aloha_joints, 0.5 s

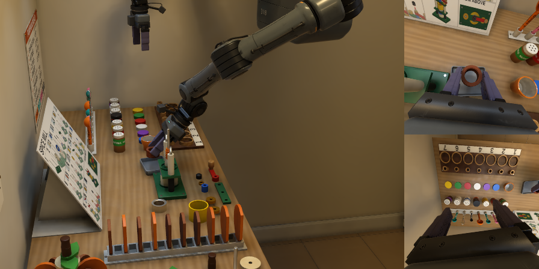R joints -13 120 -13 110 -54 18 117, 361 -534 344, 0 0 -100, 0 100 0, 94. L joints 62 -11 -122 70 -33 -55 -34, 452 -150 74, 65 -16 -74, -23 -97 0, 45. Torso joints 679. Base. Camera 1014 1463 868, -38 -83 -40, -91 41 1
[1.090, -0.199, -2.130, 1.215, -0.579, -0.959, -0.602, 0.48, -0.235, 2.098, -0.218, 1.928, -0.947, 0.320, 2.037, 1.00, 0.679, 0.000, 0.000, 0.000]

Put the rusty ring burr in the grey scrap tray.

[1.065, -0.190, -2.131, 1.197, -0.533, -0.963, -0.651, 0.37, -0.231, 2.099, -0.220, 1.929, -0.948, 0.323, 2.037, 1.00, 0.678, 0.000, 0.000, 0.000]
